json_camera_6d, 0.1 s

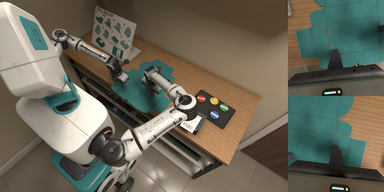R 60 -8 1069, 8 44 90, 77 54 -33, 0. L -136 -69 1117, 15 44 88, 76 52 -39, 0. Base. Camera 1701, -2 -56 -83
{"right": {"position": [0.060, -0.008, 1.069], "rotation": [0.631, -0.718, 0.292, 0.771, 0.542, -0.334], "gripper": 0.000}, "left": {"position": [-0.136, -0.069, 1.117], "rotation": [0.633, -0.730, 0.257, 0.759, 0.519, -0.394], "gripper": 0.000}, "base": [0.000, 0.000, 0.000]}

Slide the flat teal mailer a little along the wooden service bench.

{"right": {"position": [0.070, -0.023, 1.052], "rotation": [0.676, -0.688, 0.263, 0.737, 0.631, -0.245], "gripper": 0.000}, "left": {"position": [-0.138, -0.076, 1.103], "rotation": [0.680, -0.722, 0.126, 0.680, 0.557, -0.476], "gripper": 0.000}, "base": [0.000, 0.000, 0.000]}
